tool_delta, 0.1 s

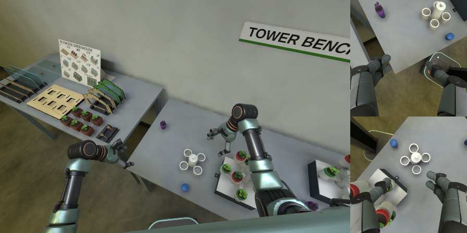R 198 675 346, -29 95 -11, -34 0 94, 75, tips 0 -47 146, 12 46 147, -12 46 147. L -235 706 303, 40 87 29, 57 0 -82, 76, tips 0 47 145, 12 -45 147, -12 -46 147. Base. Head -5 52. Camera 1634, 0 79 61, 100 0 0

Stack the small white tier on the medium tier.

R532522552499496503501i500500500m500500500 L500500500500500500501t500500500i500500500m500500500 B500500500
